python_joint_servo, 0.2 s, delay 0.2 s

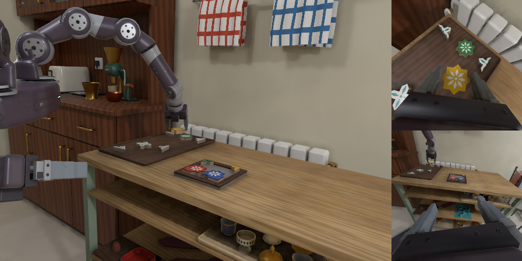R joints 84 71 -7 127 -125 -68 154, 245 -328 912, 70 66 -26, 71 -64 28, 94. L joints 11 56 27 62 114 -35 119, 566 405 842, 17 56 -81, 96 -28 1, 69. Torso joints 728. Base. Camera 381 -889 1120, 20 96 -22, 98 -19 4
right.servo_j([1.468, 1.232, -0.115, 2.215, -2.176, -1.194, 2.686])
right.gripper.move(0.094)
left.servo_j([0.187, 0.975, 0.477, 1.079, 1.996, -0.612, 2.078])
left.gripper.move(0.069)
torso.move(0.728)
base.move(0.000, 0.000, 0.000)

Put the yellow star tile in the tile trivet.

right.servo_j([1.471, 1.229, -0.113, 2.221, -2.177, -1.190, 2.680])
left.servo_j([0.191, 0.971, 0.480, 1.082, 1.992, -0.608, 2.081])
left.gripper.move(0.058)
base.move(0.046, -0.051, 0.002)
